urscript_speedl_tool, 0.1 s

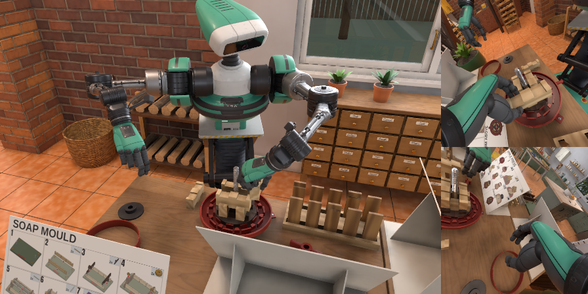R -249 547 808, 0 100 -1, 52 -1 -85, 36, tips 15 21 124, 24 72 126, 6 72 125, -10 40 66, -21 39 60. L 94 602 783, 6 97 23, 97 -1 -24, 23, tips 16 -27 124, 24 -65 125, 6 -64 125, -10 -43 56, -22 -42 51. Base. Camera 1598, -1 51 86, 100 2 0

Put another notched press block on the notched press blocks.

speedl(in_tool([0.000, 0.000, 0.000, 0.00, 0.00, 0.00]), a=5) # right
rq_move(160) # right
set_thumb([0.000, 0.000, 0.000]) # right
set_index([0.000, 0.000, 0.000]) # right
set_middle([0.000, 0.000, 0.000]) # right
set_ring([0.000, 0.000, 0.000]) # right
set_little([0.000, 0.000, 0.000]) # right
speedl(in_tool([-0.004, -0.076, 0.020, -0.06, -0.01, 0.15]), a=5) # left
rq_move(234) # left
set_thumb([0.000, 0.000, 0.000]) # left
set_index([0.000, 0.000, 0.000]) # left
set_middle([0.000, 0.000, 0.000]) # left
set_ring([0.000, 0.000, 0.000]) # left
set_little([0.000, 0.000, 0.000]) # left
set_base([0.000, 0.000, 0.00])
